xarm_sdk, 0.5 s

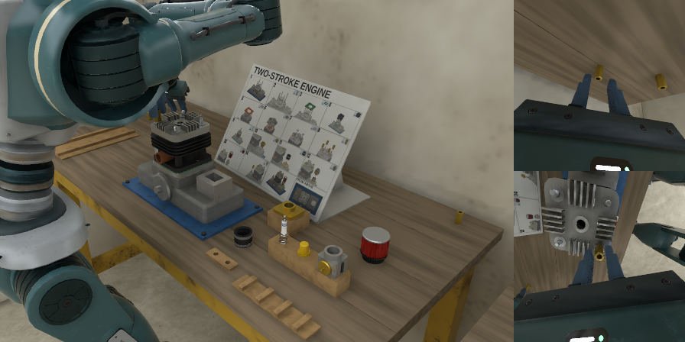R 312 105 230, 1 -1 -100, -92 -38 0, 21. L 614 471 58, 42 21 -88, -46 89 -1, 29. Base. Camera -237 -821 619, 61 65 -46, 73 -69 0
right.set_servo_cartesian([312.4, 104.8, 230.3, -180.0, -0.8, -67.4])
right.set_gripper_position(164)
left.set_servo_cartesian([613.9, 471.4, 58.0, -179.6, 28.1, -152.7])
left.set_gripper_position(220)
base.move(0.0, 0.0, 0.0)

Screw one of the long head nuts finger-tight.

right.set_servo_cartesian([312.4, 104.7, 228.9, -180.1, -0.4, -43.2])
left.set_servo_cartesian([613.9, 471.4, 58.1, -179.6, 28.1, -152.7])
